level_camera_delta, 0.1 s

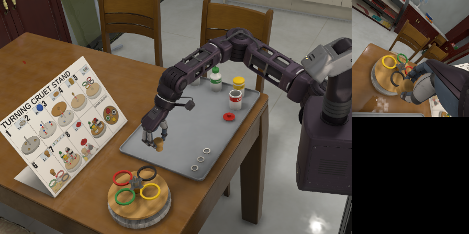R -136 926 981, 1 100 0, -80 1 -60, 24, tips 12 18 104, 20 55 106, 5 55 105, -8 36 47, -18 35 43. Base. Camera 1901, -6 65 76, 100 9 0

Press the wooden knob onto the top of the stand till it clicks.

R463489459500500501485t502514497i499491497m500495498r500499501l501499501 B500500500
